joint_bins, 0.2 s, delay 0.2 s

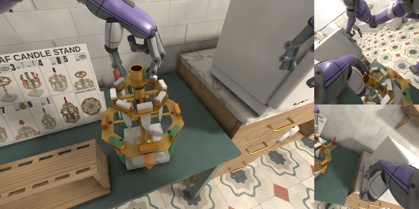R joints 101 52 -23 124 76 -112 38, 459 -221 1074, 0 0 -100, 97 25 0, 41, tips 15 19 124, 23 75 125, 7 75 126, -10 40 66. L joints 134 51 -73 112 115 -77 -14, 436 91 1060, -1 4 -100, -19 98 4, 40, tips 15 -19 124, 24 -74 125, 6 -75 125, -10 -41 64. Torso joints 336. Base. Camera 192 12 1218, 70 10 -71, 14 -99 0

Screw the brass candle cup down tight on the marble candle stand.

128 128 128 128 128 128 128 109 128 128 128 128 128 128 128 128 128 128 128 128 148 122 113 147 91 114 226 106 128 128 128 128 128 128 128 128 128 128 128 128 128 128 128 128
